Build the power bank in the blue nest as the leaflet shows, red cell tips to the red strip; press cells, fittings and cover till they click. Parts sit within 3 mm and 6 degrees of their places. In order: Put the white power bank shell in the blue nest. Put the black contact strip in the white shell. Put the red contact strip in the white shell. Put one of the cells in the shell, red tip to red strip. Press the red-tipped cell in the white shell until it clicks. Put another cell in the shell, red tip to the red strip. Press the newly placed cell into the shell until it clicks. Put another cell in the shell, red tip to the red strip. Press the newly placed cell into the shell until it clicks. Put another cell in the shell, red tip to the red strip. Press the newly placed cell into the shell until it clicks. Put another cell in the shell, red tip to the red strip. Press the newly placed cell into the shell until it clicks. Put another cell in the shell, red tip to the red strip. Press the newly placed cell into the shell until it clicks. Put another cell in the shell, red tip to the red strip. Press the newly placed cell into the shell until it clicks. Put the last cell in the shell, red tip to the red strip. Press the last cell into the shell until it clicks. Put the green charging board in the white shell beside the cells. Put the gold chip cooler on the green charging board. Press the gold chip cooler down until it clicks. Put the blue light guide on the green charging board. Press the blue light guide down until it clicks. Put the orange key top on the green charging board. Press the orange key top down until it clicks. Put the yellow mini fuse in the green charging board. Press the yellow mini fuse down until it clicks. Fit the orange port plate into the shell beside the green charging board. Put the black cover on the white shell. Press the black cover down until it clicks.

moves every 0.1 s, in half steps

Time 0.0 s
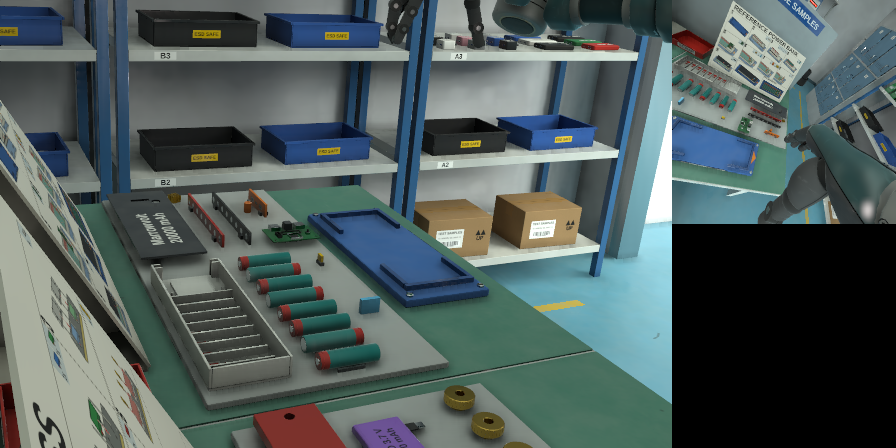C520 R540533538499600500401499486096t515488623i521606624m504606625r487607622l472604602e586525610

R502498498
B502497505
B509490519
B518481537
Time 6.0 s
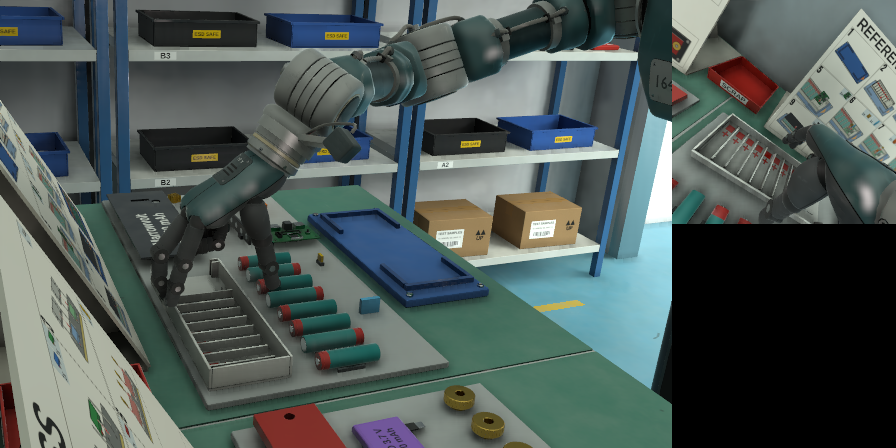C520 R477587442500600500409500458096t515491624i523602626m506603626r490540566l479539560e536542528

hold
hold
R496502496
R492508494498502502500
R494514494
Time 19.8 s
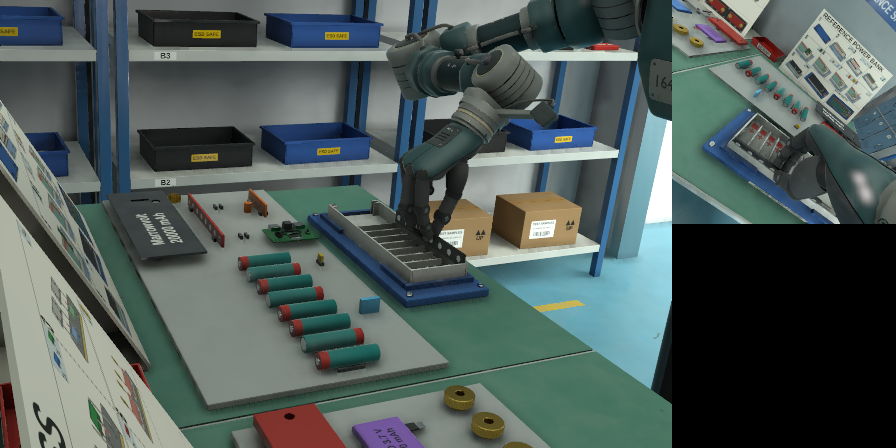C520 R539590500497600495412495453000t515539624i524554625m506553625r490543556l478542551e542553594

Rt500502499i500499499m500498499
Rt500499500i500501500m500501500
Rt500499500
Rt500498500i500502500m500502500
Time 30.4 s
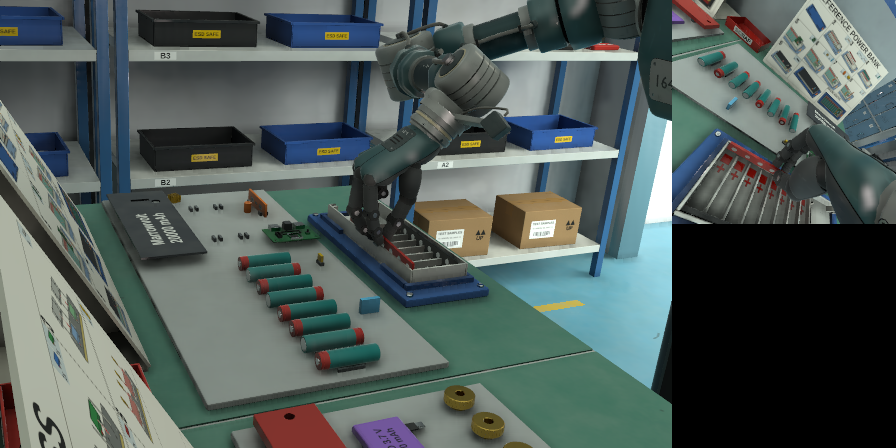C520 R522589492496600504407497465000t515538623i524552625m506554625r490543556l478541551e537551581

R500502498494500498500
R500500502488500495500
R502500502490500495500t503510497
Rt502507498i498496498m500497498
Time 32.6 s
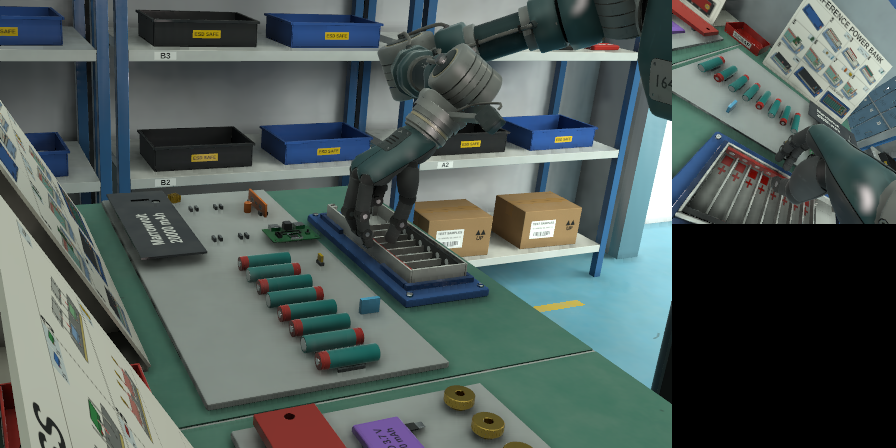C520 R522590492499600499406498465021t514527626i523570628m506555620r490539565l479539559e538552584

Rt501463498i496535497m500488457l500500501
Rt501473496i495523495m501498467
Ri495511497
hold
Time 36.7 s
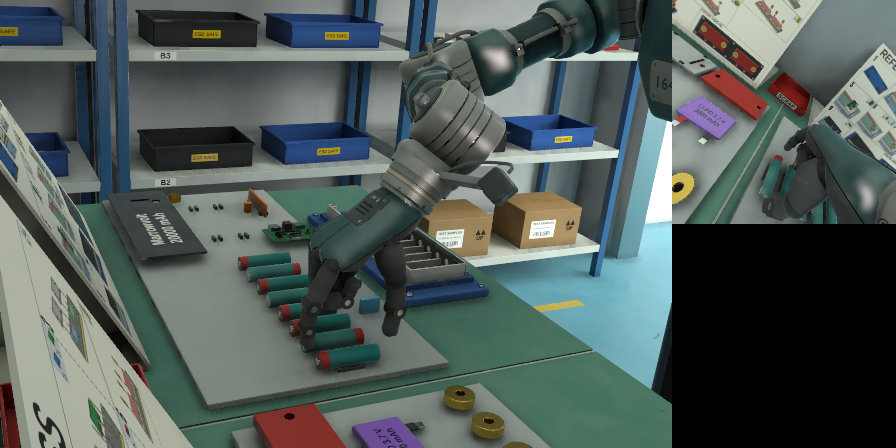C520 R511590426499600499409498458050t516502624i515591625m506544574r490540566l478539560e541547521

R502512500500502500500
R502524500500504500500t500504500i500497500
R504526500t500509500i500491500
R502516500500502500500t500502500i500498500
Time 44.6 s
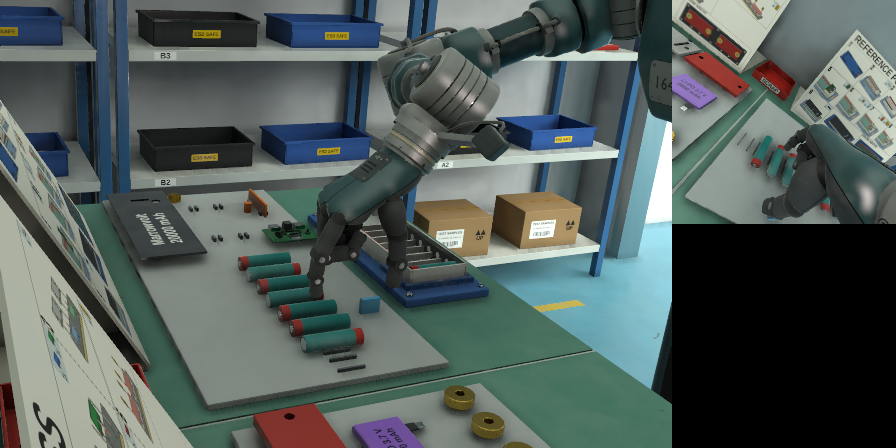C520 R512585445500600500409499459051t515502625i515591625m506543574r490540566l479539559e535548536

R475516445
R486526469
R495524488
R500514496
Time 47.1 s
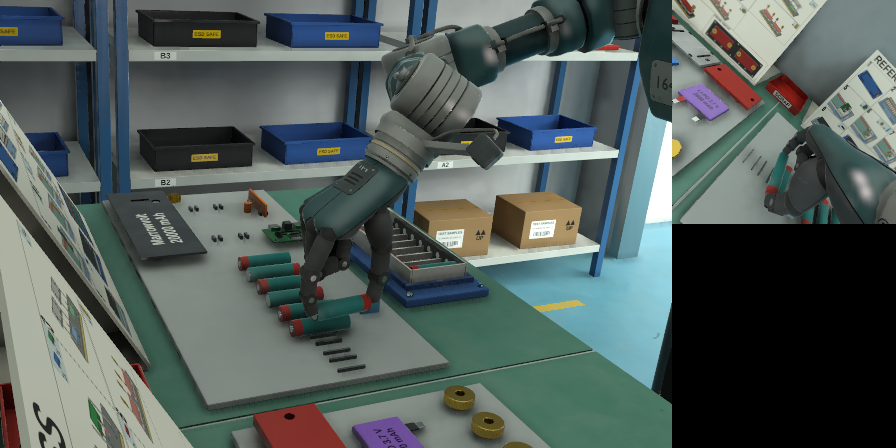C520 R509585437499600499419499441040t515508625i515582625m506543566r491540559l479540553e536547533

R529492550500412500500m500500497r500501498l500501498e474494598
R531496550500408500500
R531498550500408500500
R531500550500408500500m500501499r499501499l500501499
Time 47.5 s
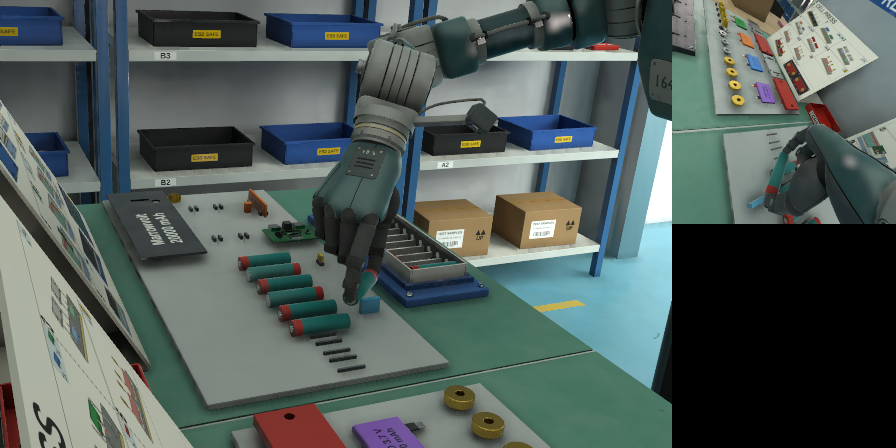C520 R515585448499600500472499404040t515508625i515582625m506544564r491541557l479540552e531545551

R531500550500408498500
R531500548500410498500
R531500548500410498500r500502499l500501500
R533500550500408500500
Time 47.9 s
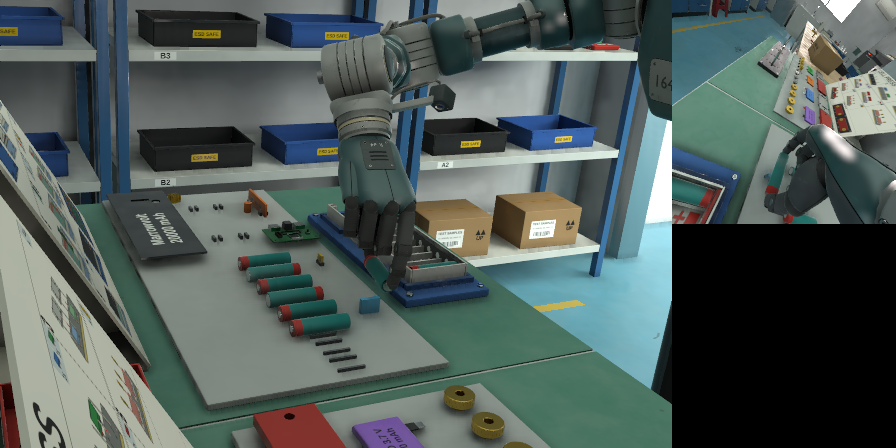C520 R521585458499600499535500406041t515508625i515582625m506544563r490543556l478542551e531545558

R533500550500406500500
R531500550502408498500
R531500548502408498500
R533498548502408498500
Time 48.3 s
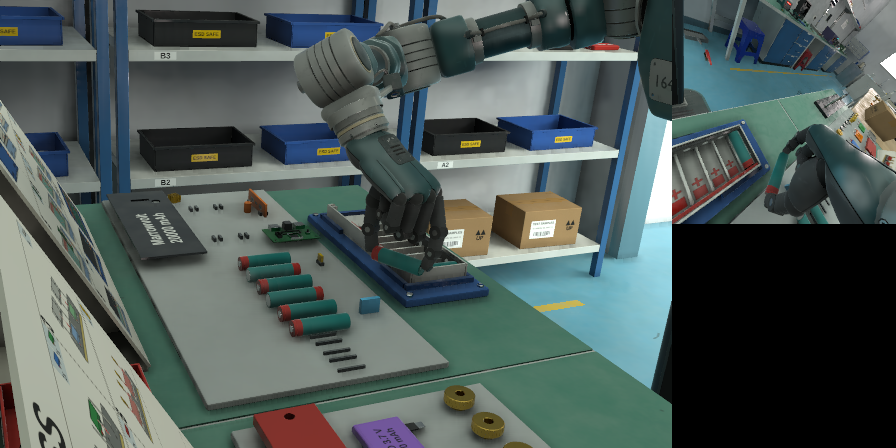C520 R527585469499600499585500448041t515508625i515582625m506544563r490543556l478542551e531545555

R533498550502408500500e496486470
R533498550502408500500e496484472
R531500550502408500500e494478474
R531500546502412500500e491460481
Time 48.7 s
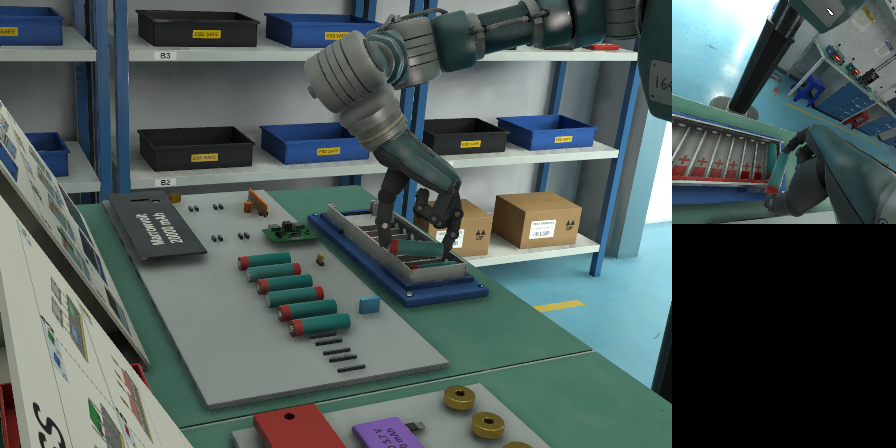C520 R533585479499600498599501510041t515508625i515582625m506544563r490543556l478542551e530542551

R524504539502428500500e487446485
R520506529502446500500e489450489
R511512517502470500500e496476492
R506512506502488500500e500494492
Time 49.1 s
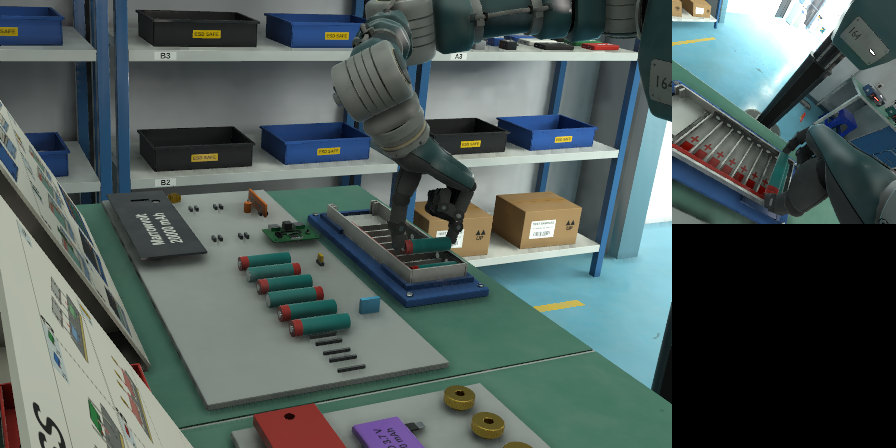C520 R536587485499600499591501542041t515508625i515582625m506544563r490543556l478542551e528533549

hold
hold
hold
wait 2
R504504502504496496500
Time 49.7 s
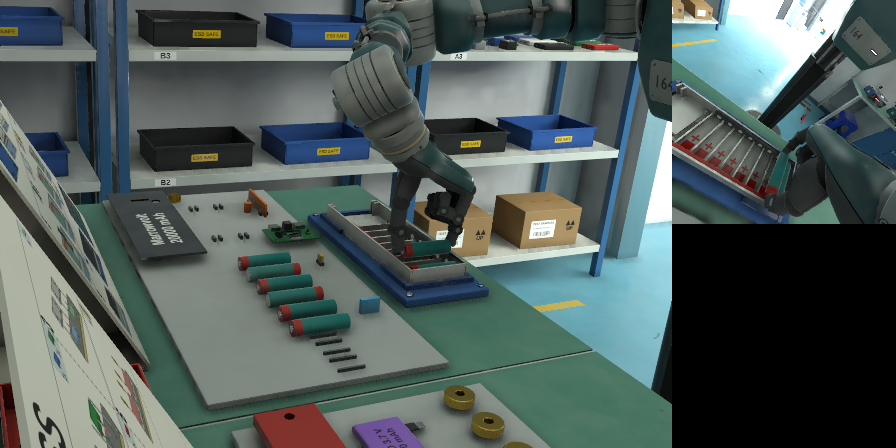C520 R536587485500600500591501542041t515508625i515582625m506544563r490543556l478542551e528533549

R504508502506494494500e501496484
R504510500504494496500e499488484
R502508500t501513499i500487499e500490494
Rt500504500i500496500e500496496
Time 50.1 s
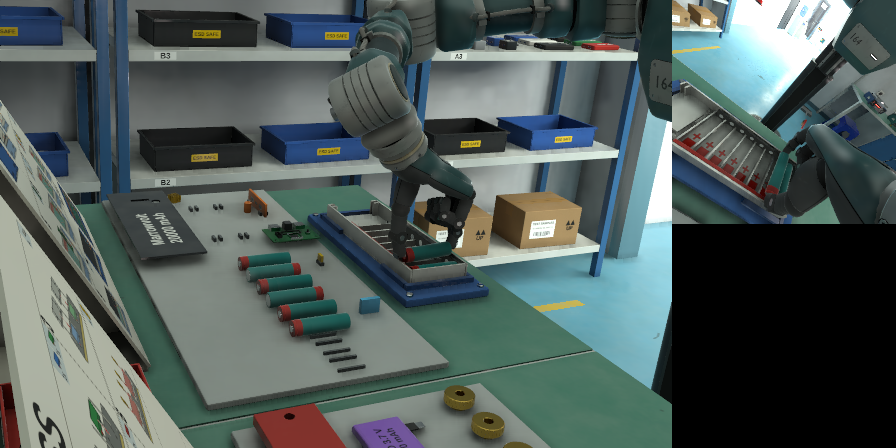C520 R536589485503600502589497545041t515507625i515582625m506544563r490543556l478542551e528532547

Rt500499500i500501500
Rt500499500i501502500
Rt500499500i500502500
R502500500t500498500i500502500
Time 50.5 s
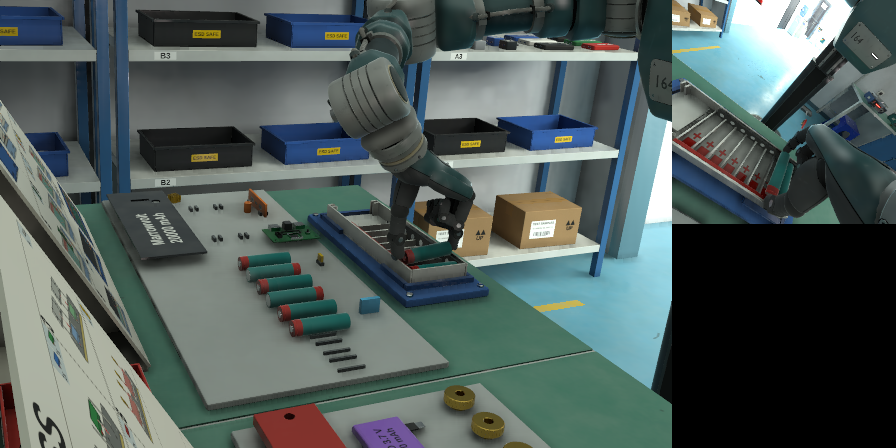C520 R536589485502600502589497545044t515505625i515585625m506544563r490543556l478542551e528532547

Rt500495500i500506500m500500502r500499501l500499501
Rt500493500i500507500m500499506r500499502l500500503
Rt500493500i500505500m500498507r500498506l500499504
Rt500495499m500499507r500499504l501498506
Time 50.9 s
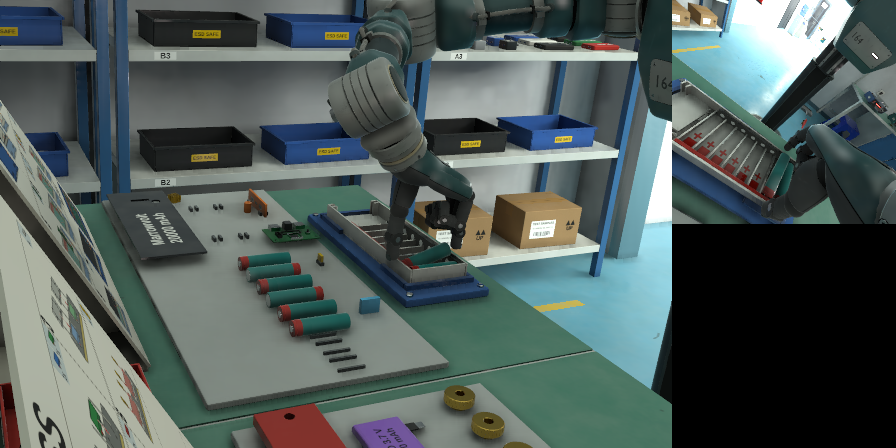C520 R536590485502600502589497545054t515498625i515592625m506543569r490541560l478541555e528532547

Rt500499500m500500505r500499506
R498496496498502502500t500503500r500499505l500500502
R490492493498504506500t500504500m500501502r500499503l500500502
R467494482498504506500r500500502
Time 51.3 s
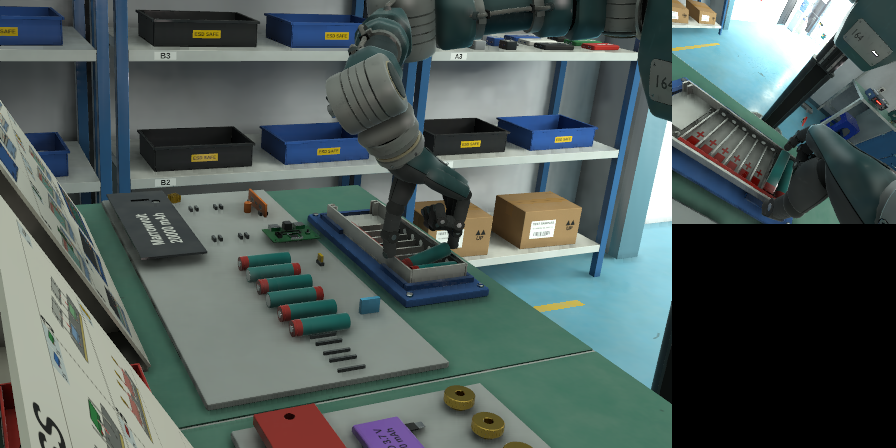C520 R535589484501600501590499544052t515500625i515592625m506543573r490540565l478540558e528531547

R452498475
R457504477l501499501
R469510484i500488502
R481518491i500479504
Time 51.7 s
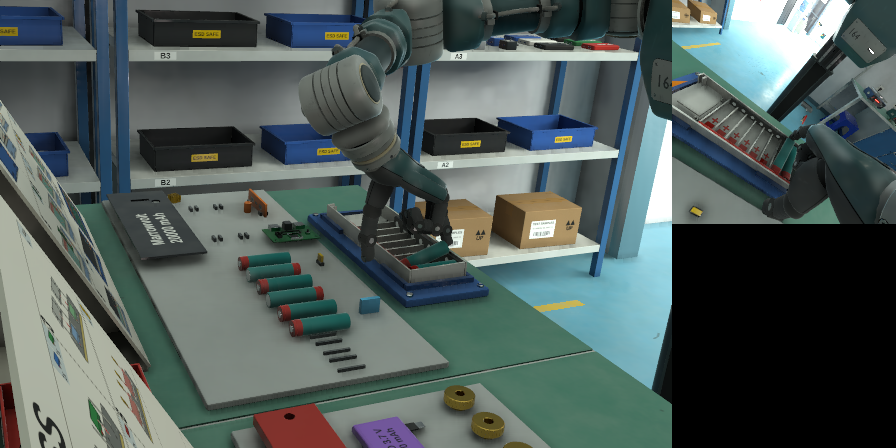C520 R528589481501600501590499543062t515501624i515612620m506544574r490540566l479539560e530531541

R488524495i501471506
R490528495i501465507
R490528495i501459507
R490522495i501455507
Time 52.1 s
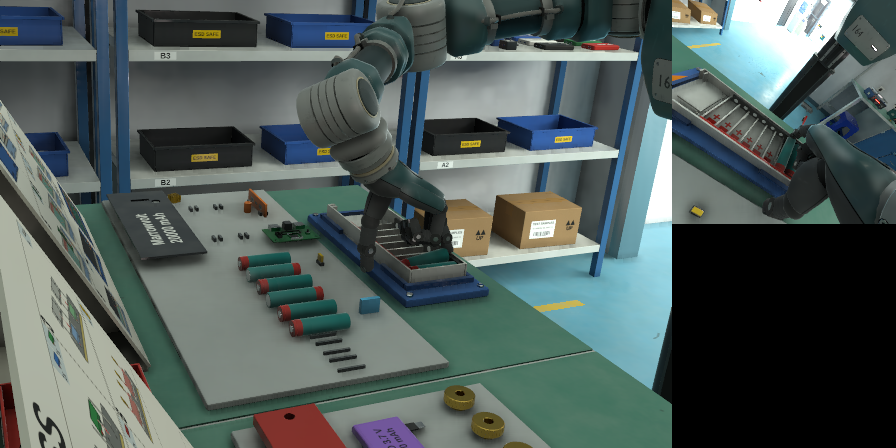C520 R528592481502600502590497544063t515502624i515615618m506544574r490540566l479539560e530533539

R488522495i501450506
R488522493i502446505
Ri502445504
Ri503445504
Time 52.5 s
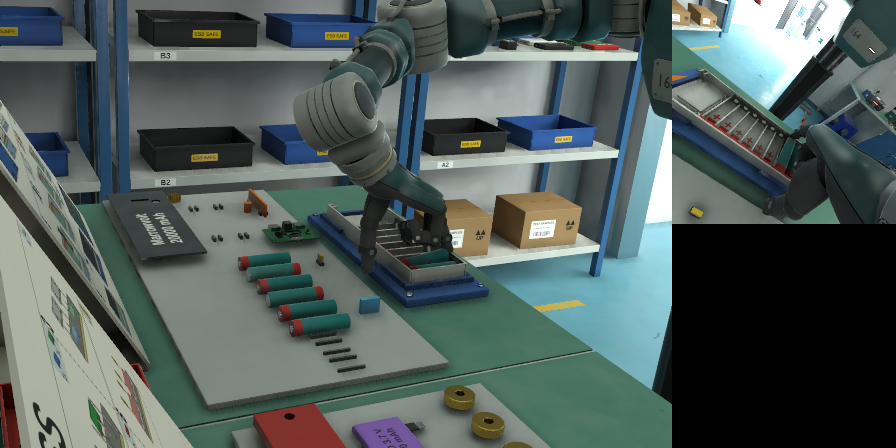C520 R528593481504600503590496544063t515502624i514614619m506544574r490540566l479539560e531534538

hold
R490518495
R502506500e493492524
R514494507e490488537
R525490511e490490541
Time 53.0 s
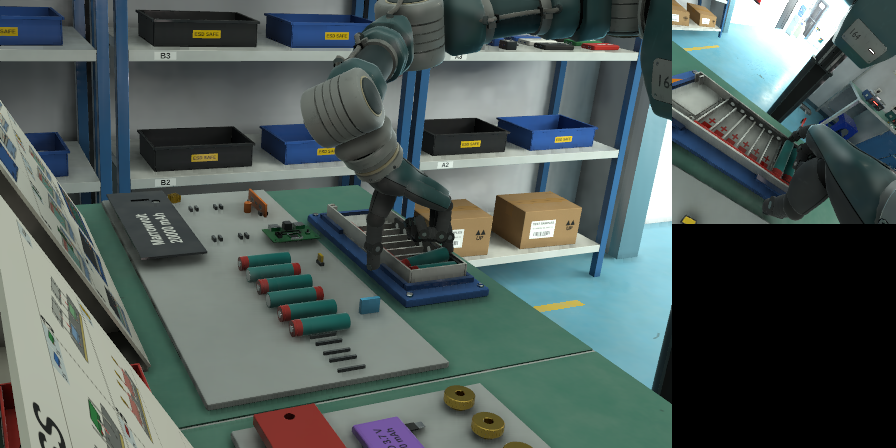C520 R530592481503600502590496544059t515502624i515607621m506544574r490540566l479539560e530533541

R525492511i502456500e492492537
R516496507e493492524
R508494502
R500484500i501476497
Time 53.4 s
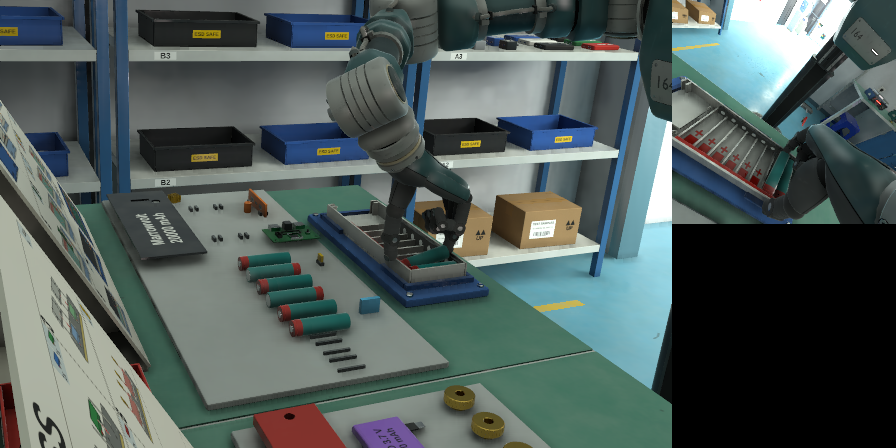C520 R535589484501600501590499544047t515501624i515583626m506544574r490540566l479539560e528532546

R498476498i501480498
R496482498i501484498
Ri501488499
Ri501492500
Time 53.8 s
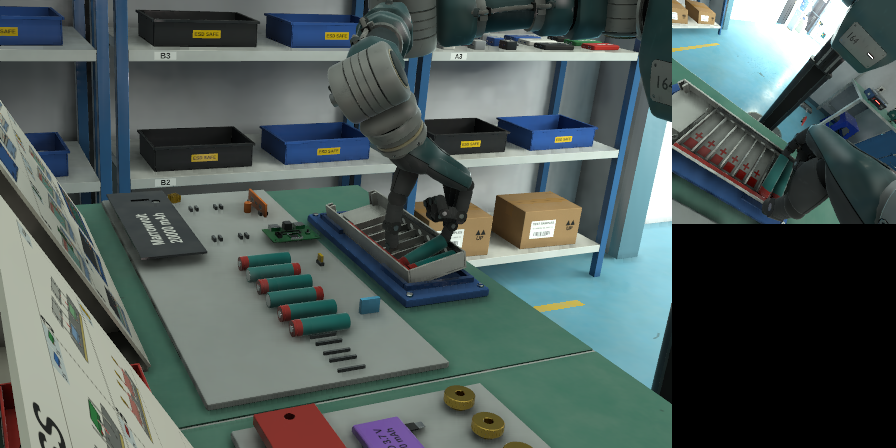C520 R535586484500600501590499543044t515501624i515578626m506544574r490540566l479539560e528530547

Ri501495500
Ri501497500
Ri501498500
Ri501500500
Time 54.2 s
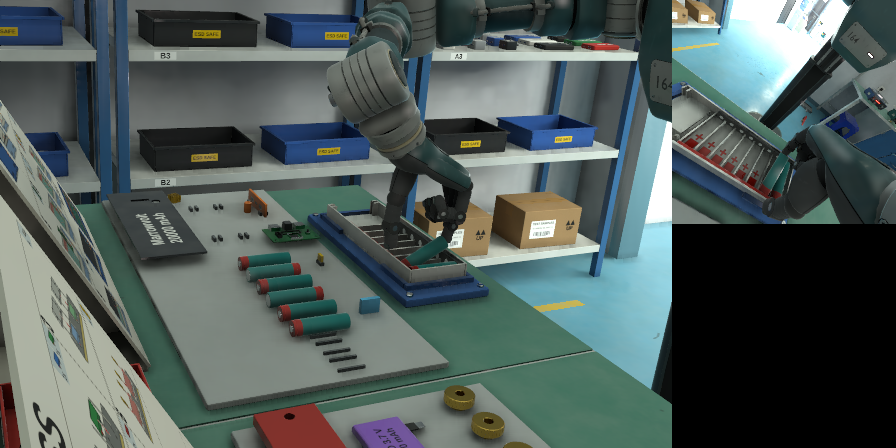C520 R535586484500600501590500543046t515501624i515581626m506544574r490540566l479539560e528530547

Ri500501500
Ri500502500
Ri500503500
Ri500504500
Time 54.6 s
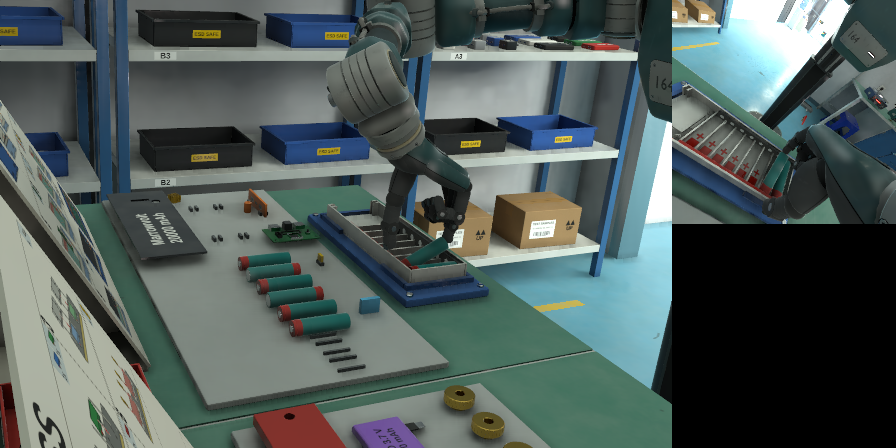C520 R534586484500600501590500543048t515501624i516585626m506544574r490540566l479539560e528530547

Ri499505500
Ri499505499
R500500496i500504499
R479508487
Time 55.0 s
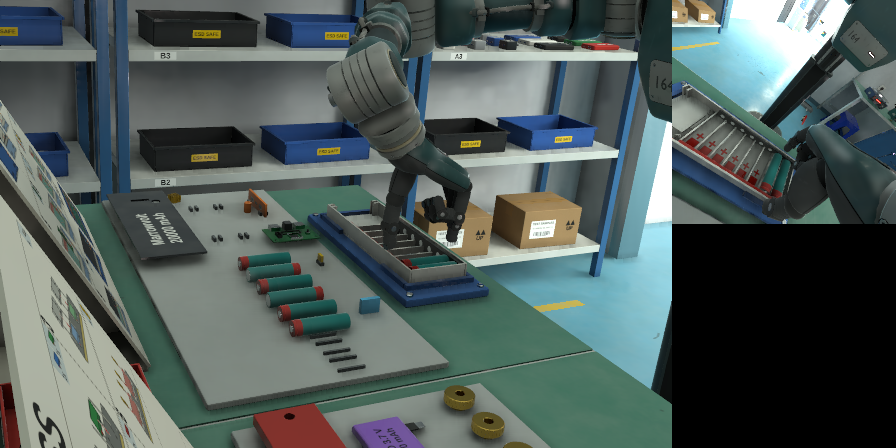C520 R534586484499600501590500543051t515501624i515591625m506544574r490540566l479539560e528530547

R459516478500502498500i500501500
R459518480
R475516485
R490516495
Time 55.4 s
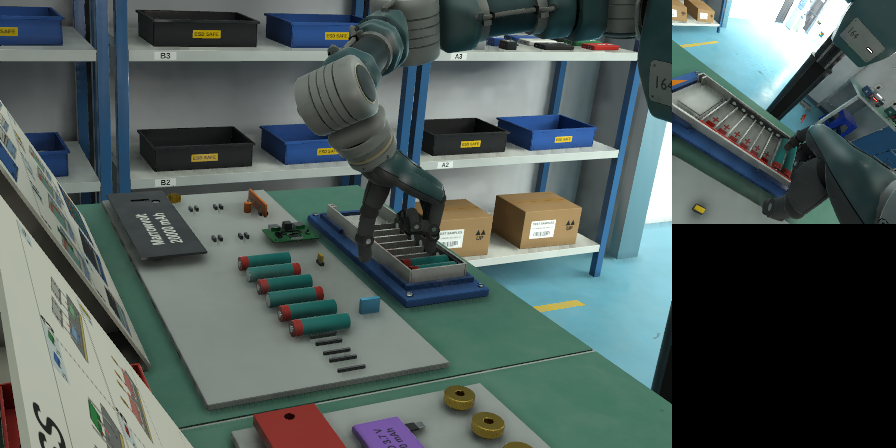C520 R527590480501600501591499542051t515501624i515592625m506544574r490540566l479539560e530532541

R498520498
R502522500500500502500
R502528500
R504532500
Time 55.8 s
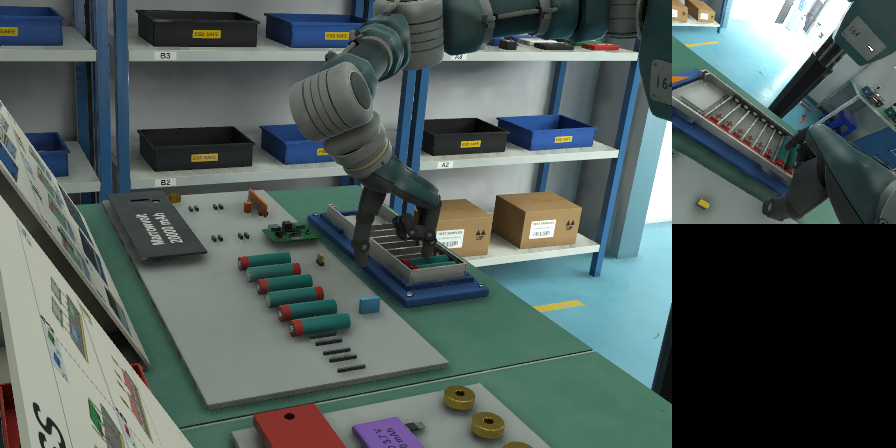C520 R526591480502600501591498542052t515501624i514593625m506544574r490540566l479539560e530533539

R504534500
Ri501498501
hold
hold
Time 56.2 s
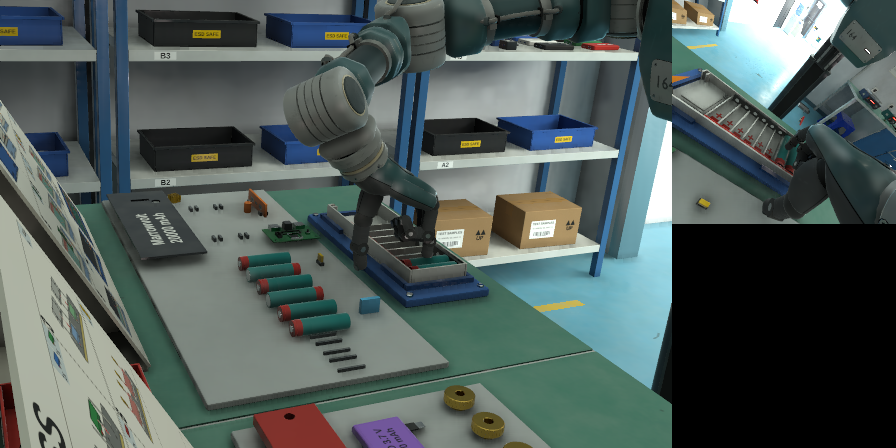C520 R526591480504600502590495543052t515501624i514593625m506544574r490540566l479539560e531533538

R506520500i502497501e497498512
R506506500i502496502
R506494500
R504484502496502508500
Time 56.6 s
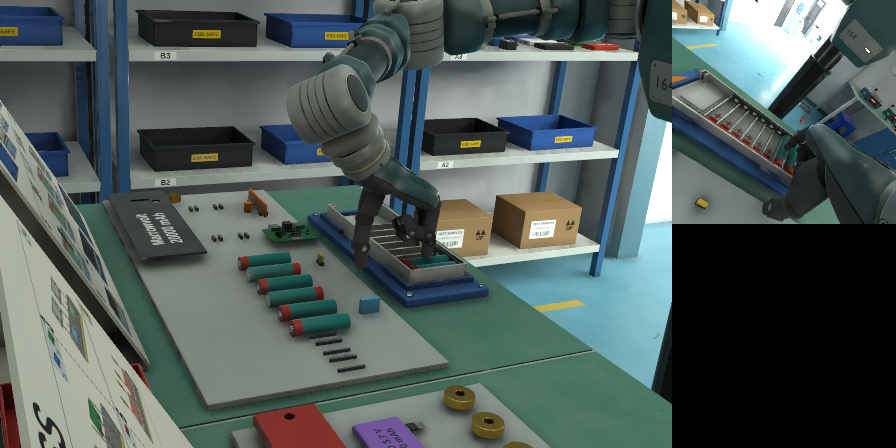C520 R526591479503600502590497542052t515501624i516592626m506544574r490540566l479539560e530532539

R502470498498512506500
R497464490498526504500i499501499
R491476477498552504500i499502499
R482492467500576502500e497500518
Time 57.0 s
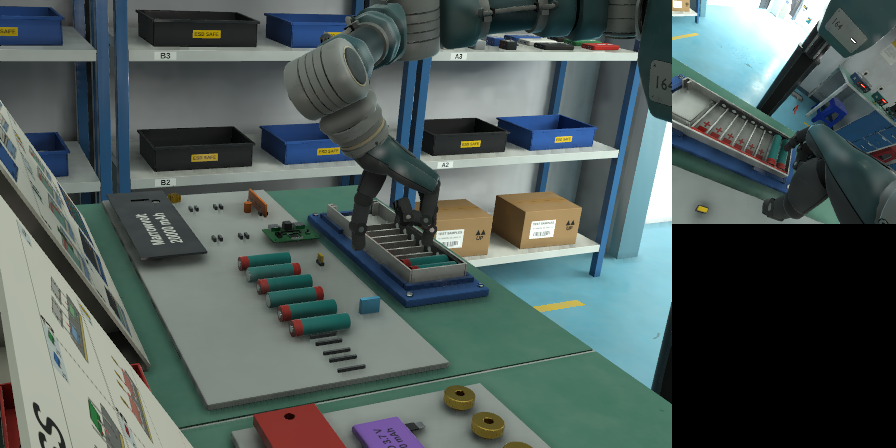C520 R525585478500600501595500530051t515501624i516590626m506544574r490540566l479539560e529530542

R480500463500588500500e495504524
R478500463500590502500e496508536
R480500463498590502500e495506542
R480498463498590502500
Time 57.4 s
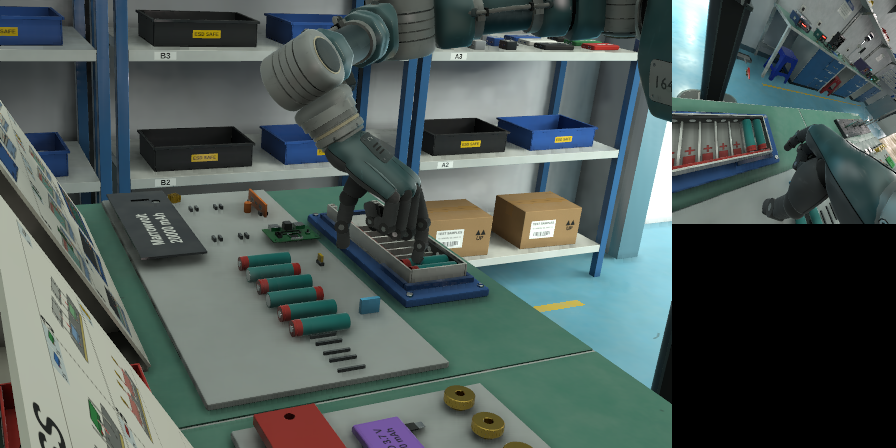C520 R520585470500600501592501462051t515501624i515592626m506544574r490540566l479539560e528531548

R480500463498590502500
R480500461498592502500
R480500461498592502500e496486536
R480500463498590502500e496476526
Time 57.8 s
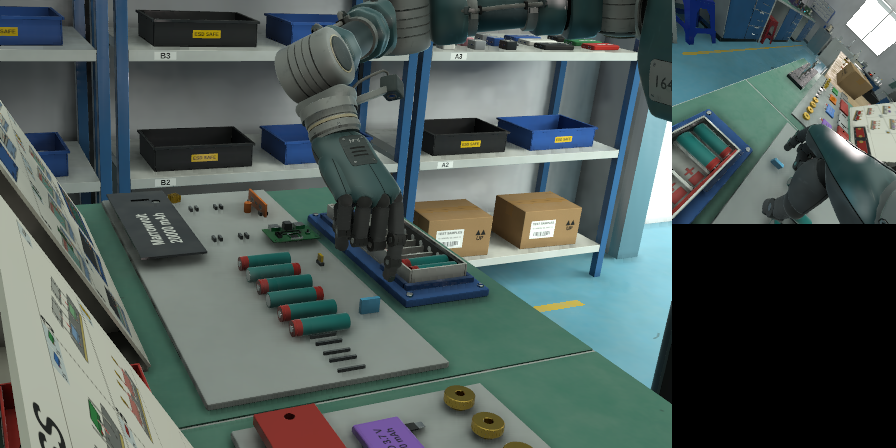C520 R515585462500600501550501413051t515501624i515592626m506544574r490540566l479539560e527530557

R480498465496586502500e495470514
R482498465496584502500
R484498467498580502500
R486498467498576500500e499482476
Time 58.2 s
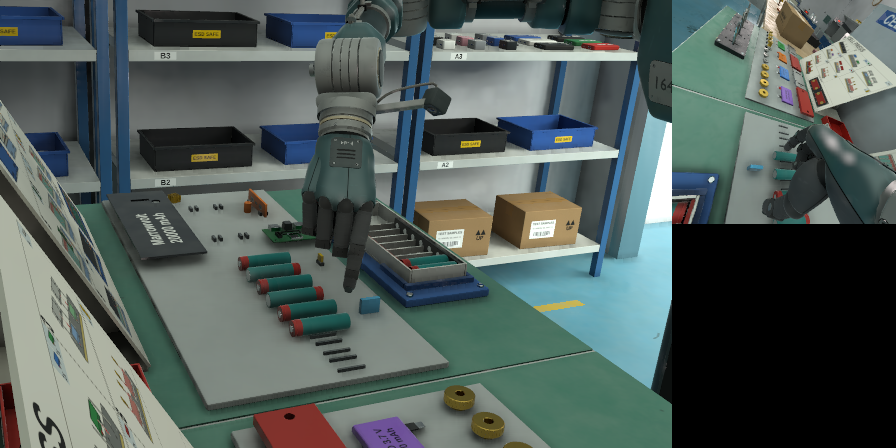C520 R511585455500600500492500400051t515501624i515592626m506544574r490540566l479539560e526522558

R486500465498578502500e502518472
R484500463498584502500e505532456
R480500463500588502500e506516438
R480500461500590502500
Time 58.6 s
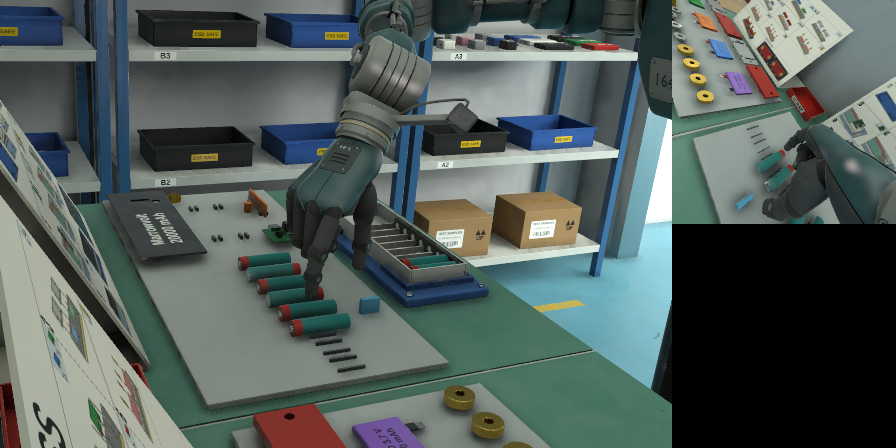C520 R507585448500600499438499422051t515501624i515592626m506544574r490540566l479539560e527525550

R482506465500580502500
R488516475500560502500
R493528486500538502500
R498524494
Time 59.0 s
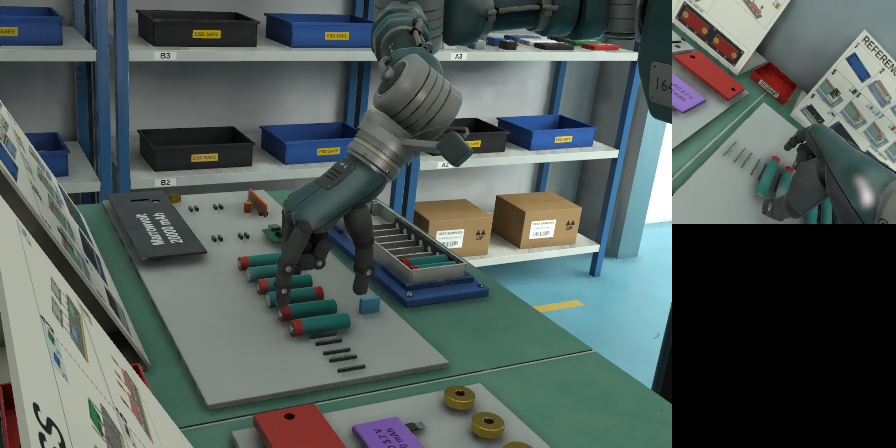C520 R504588442500600498410499456051t515501624i515592626m506544574r490540566l479539560e530528537

R500514498
R504506500
hold
hold
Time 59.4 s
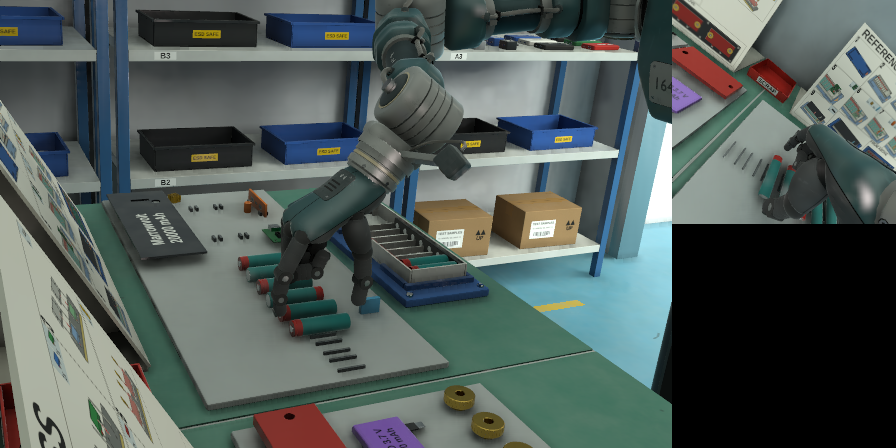C520 R503590442499600498409499458051t515501624i515592626m506544574r490540566l479539560e530529536

hold
R504502498502504500500
R506508498502506500500
R506516498500504500500
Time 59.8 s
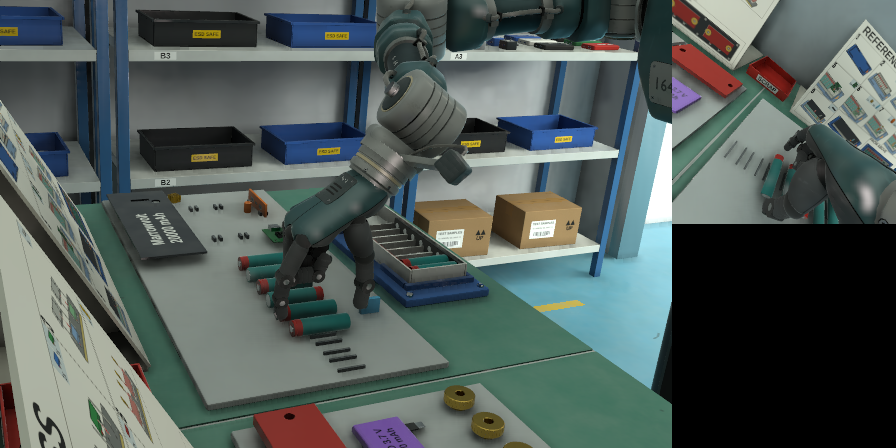C520 R504591442499600499408499460051t515501624i515592626m506544574r490540566l479539560e531530535

R502520500t500503500i500498500
R502518500t500509500i500492500
R502512500t500512500i500489500e502500494
Rt500503500i500498500e502498496
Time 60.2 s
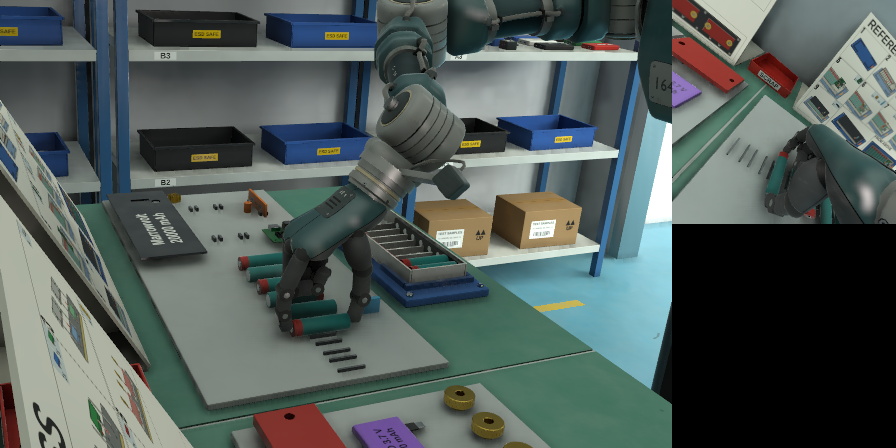C520 R504595442499600499408499460042t515508624i515585626m506544574r490540566l479539560e531531535

R502500500t500507500i500494500m500500499r500500498l500500498
Rt501514499i501487499m500500497r500500497l500500497
Rt501517499i501483499l501500497
Rm500500497r500500497l501501497
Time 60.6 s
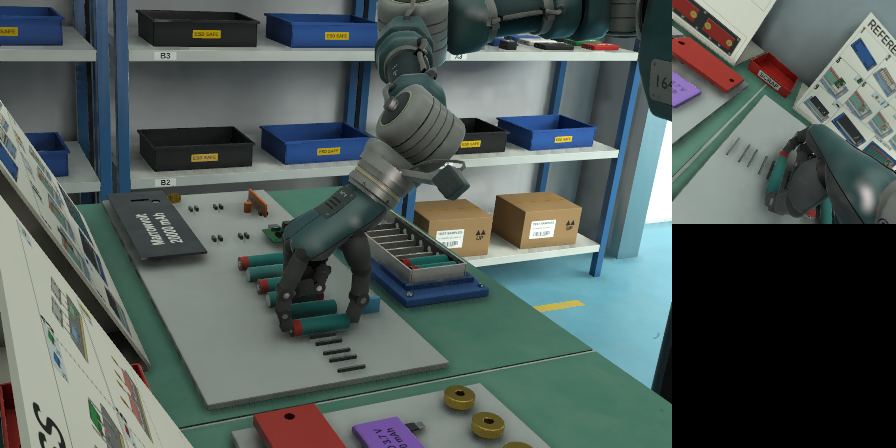C520 R504595442499600499408499460040t515509624i515584625m506544571r490540563l479539557e531531535

R502490498t500519498i501481498m500500497r500500497
R504478500m500500497r500500497l500500498
R506460502m500500497r500500497l500500498
R511452511
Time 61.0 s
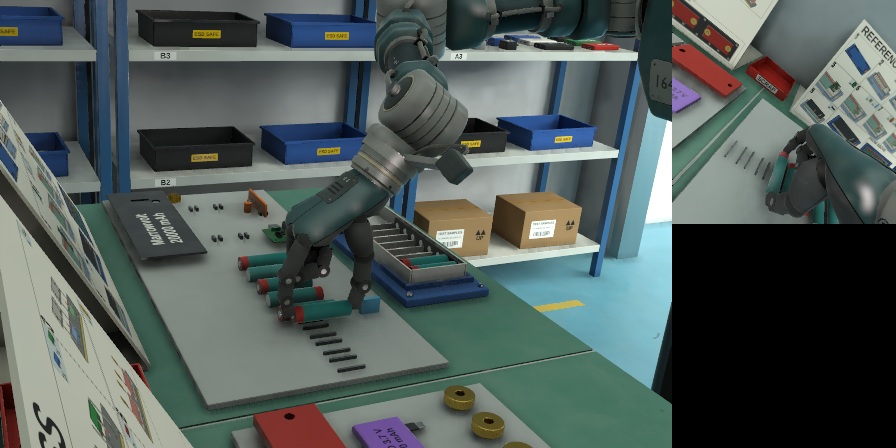C520 R504589443499600499408499460039t515510624i515584625m506544567r490540560l479540554e531529535

R529458542t501518498m500500497r500501497l500501498e485472545
R549474575500498500500
R562488596m500500497l500501498
R564496598r499501499
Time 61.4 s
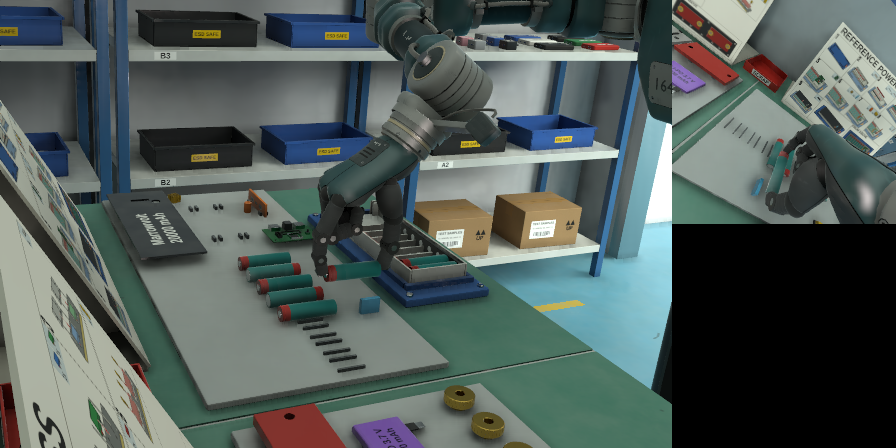C520 R514584458499600498409498460039t515510624i515584625m506544564r491541557l479541552e527525549

R566502598502498500500e495498588
R566502598m500501499r499501499l500501499e501498584
R566500598e503496588
R564502594502498498500e509500580
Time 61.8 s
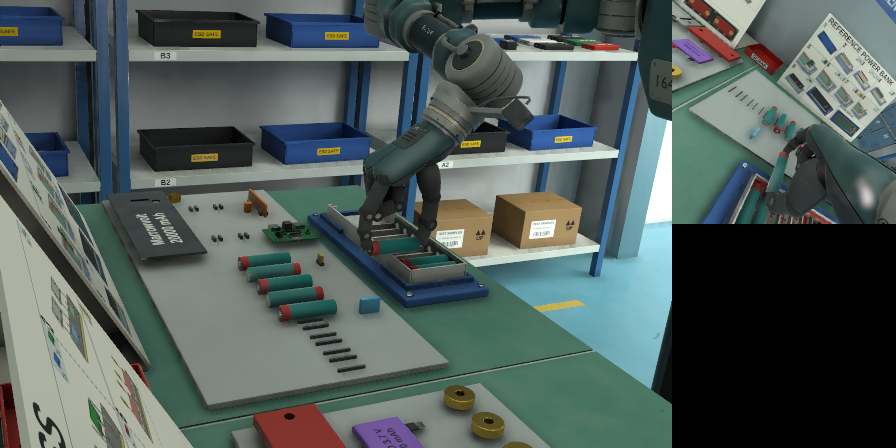C520 R527585479498600498409498459040t515510624i515584625m506545563r490542556l478542551e527525567

R553506577e510504566
R539510556e509504550
R522514531
R511512511
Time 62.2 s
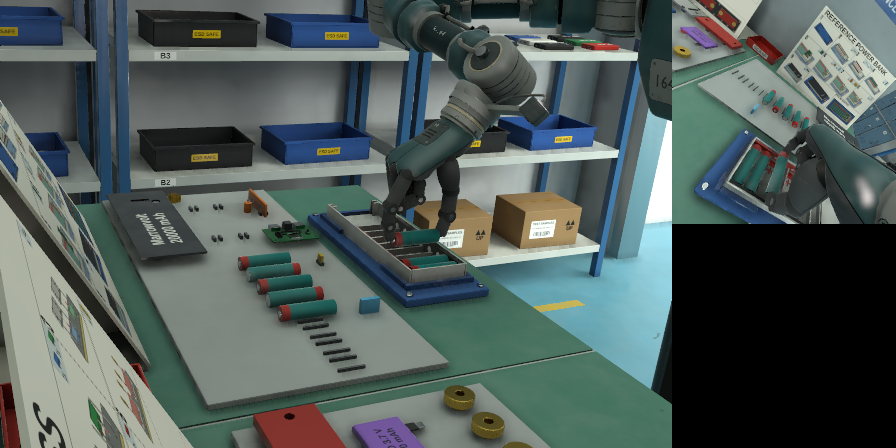C520 R533587489499600499409498458040t515510624i515584625m506545563r490542556l478542551e529526577

hold
hold
hold
R506506500496502506500
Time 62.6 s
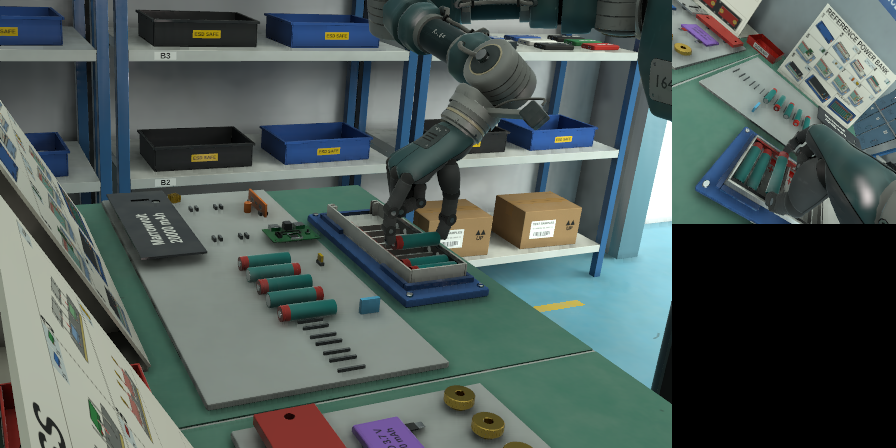C520 R533587489499600499409498458040t515510624i515584625m506545563r490542556l478542551e529526577

R508510498495504512500
R508510498
R504506498t501514499i502486499r500501500
Rt500505500i500495500
